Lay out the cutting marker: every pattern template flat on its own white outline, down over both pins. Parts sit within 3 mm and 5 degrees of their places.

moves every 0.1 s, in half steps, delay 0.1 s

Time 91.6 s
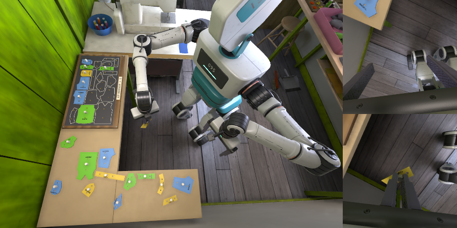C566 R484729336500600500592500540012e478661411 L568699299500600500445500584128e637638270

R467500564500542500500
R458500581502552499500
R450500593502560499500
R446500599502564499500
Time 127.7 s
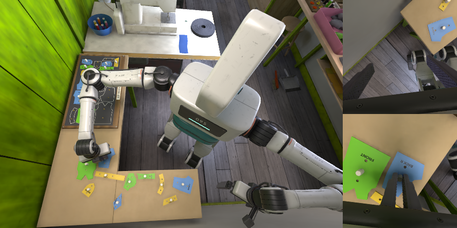C566 R429743286500600500593500537013e427667360 L584699241500600500414500551128e659638246

hold
R500498500500500500497
R500496500500500500497
R500490500500500500497
R500472503500502500505
R501454507500506500500
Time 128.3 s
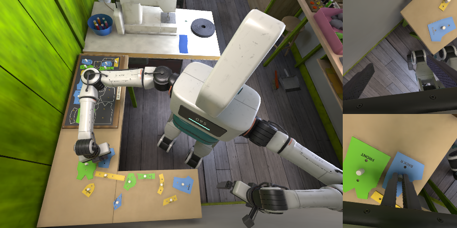C566 R429742286500600500593500537012e427666360 L584699241500600500414500551128e659638246

R500446518500516500500
R497450531502528499500
R495464548502542499500
R496480561500554500500
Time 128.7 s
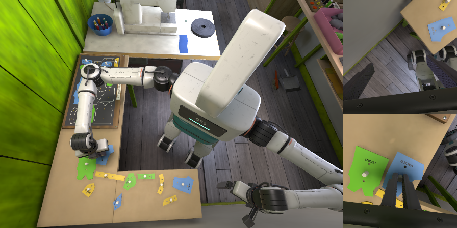C566 R429731290500600500597500525012e427663365 L584699241500600500414500551128e659638246

R495492569500564500500
R493498573502568499500
R493500576502568499500
R493500576500568500500
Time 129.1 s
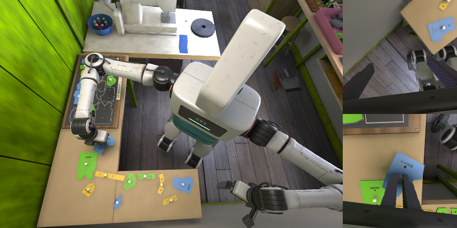C566 R428729304500600500598500479012e429662380 L584699241500600500414500551128e659638246

R493500576500570500500
R493500576502570499500
R495500576502570499500
R495500576502568499500
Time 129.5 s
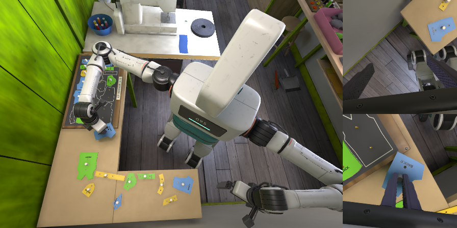C566 R426729321500600499574500432012e435660396 L584699241500600500414500551128e659638246

R493500576500568500500e541494565
R493500576500570500500e545498561
R494500575502570499500e547498557
R495500576502568499500e550498555
